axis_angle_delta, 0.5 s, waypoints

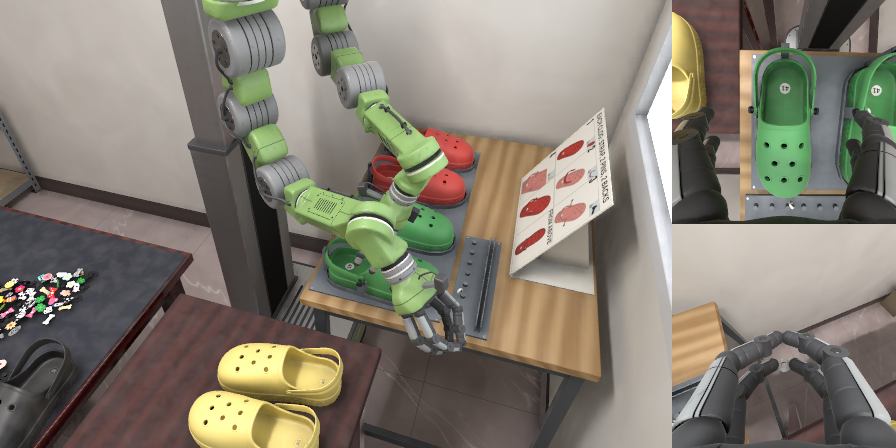R 562 -462 158, 67 -24 -70, -37 -93 -3, 0, tips 19 -8 146, 18 5 146, -18 13 146, -18 -14 147. L 354 -224 133, -34 0 -94, 0 100 0, 126, tips 18 84 141, 18 -83 141, -18 -84 141, -18 84 141. Base. Camera 571 -1011 898, -28 70 -66, 94 34 -3

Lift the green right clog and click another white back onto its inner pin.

right position: 0.0 0.0 0.0; thumb: 0.0 0.2 -0.1; index: 0.0 -0.3 -0.1; middle: 0.0 -0.6 -0.2; ring: 0.0 0.6 -0.2
left position: -0.1 0.0 -8.9; rotation: -0.98 0.16 -0.07 0.5; thumb: 0.0 0.0 0.0; index: 0.0 0.0 0.0; middle: 0.0 0.0 0.0; ring: 0.0 0.0 0.0
base: 0.0 0.0 0.0
